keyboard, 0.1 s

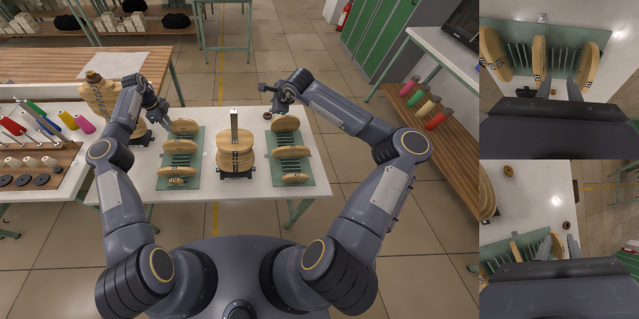R 134 511 615, -16 81 57, 8 -56 82, 31. L -327 635 619, 26 97 1, -3 0 100, 31. Base. Camera 788, 0 83 56, 100 0 0

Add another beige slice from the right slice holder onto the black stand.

R> d19 f13 w3 k4 q1 j1
